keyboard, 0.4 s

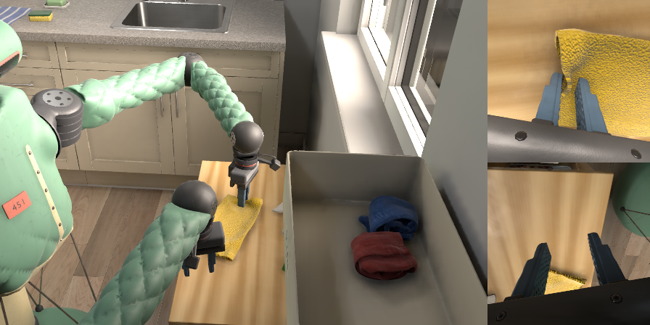R -78 815 784, 1 99 14, -98 4 -21, 43. L 22 916 1152, -3 100 -8, -36 -8 -93, 17. Camera 933, 1 56 83, 100 -3 0

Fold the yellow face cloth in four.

L> a4 s11 x13
